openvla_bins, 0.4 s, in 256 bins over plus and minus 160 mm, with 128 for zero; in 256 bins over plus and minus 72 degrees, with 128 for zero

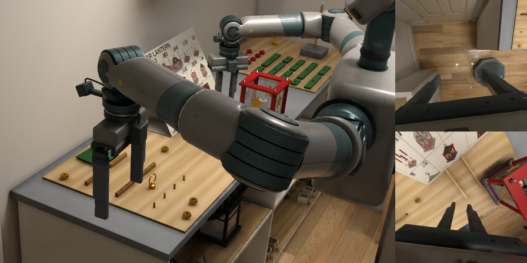R 92 -108 2169, -7 88 46, 95 -8 30, 36. L -148 118 1206, -8 88 46, 37 -41 83, 128. Base. Camera 1068, 8 -88 -47

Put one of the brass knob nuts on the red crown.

55 173 103 130 98 112 72 128 128 128 128 128 128 255 128 128 128
